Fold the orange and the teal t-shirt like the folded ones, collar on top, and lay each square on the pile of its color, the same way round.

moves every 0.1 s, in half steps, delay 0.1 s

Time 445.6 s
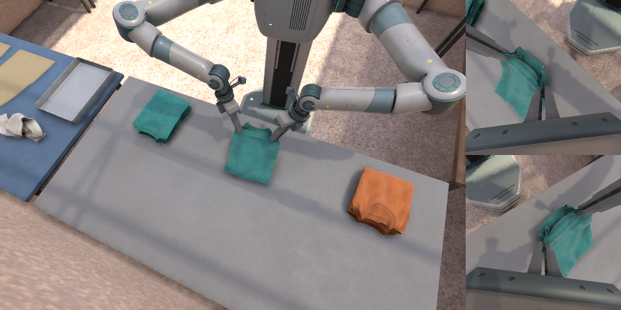C567 R499728378526593475537466414007e412635434 L535727367463593495581535548008e642644358

R501450504509516484500 L502450507516484508500
R502446507510518482500 L502446507519484506500
R502442507511520480500 L503444509523482508500
R503440509513522479500 L505440510525480508500
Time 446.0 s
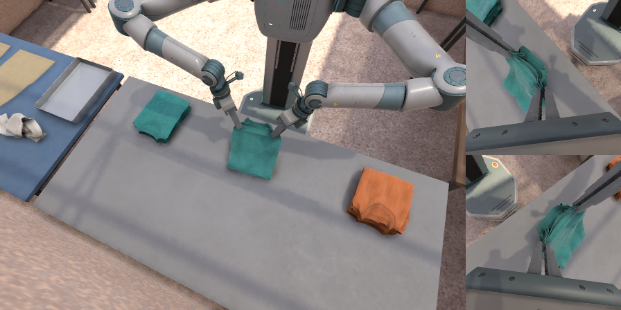C567 R499720379532592477526468409007e409633438 L535720368460592500574532558008e646641360

R503438509514522477500 L504436512524478510500
R504436512514522477500 L504434512524478510500
R504436512513522479500e480484534 L504436512524478510500
R504438512513522479500e484486530 L504438512525478508500
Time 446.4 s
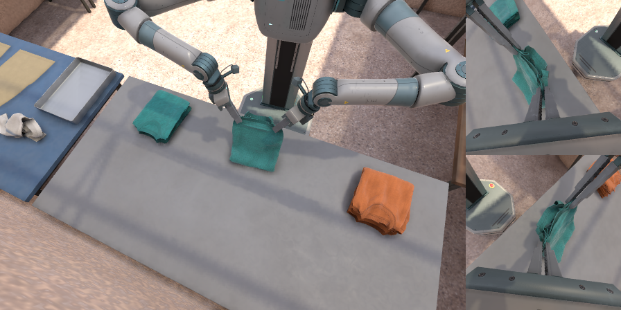C567 R500710380540589480511473404007e406631444 L536710369454589507565528571008e651639362

R504442512513522479500e484490530 L505442510525478508500
R503446511513520481500e487490527 L503446509521482507500
R503450511509516484500 L503450509517484506500
R503452509509514486500 L503452509515486505500e520486509
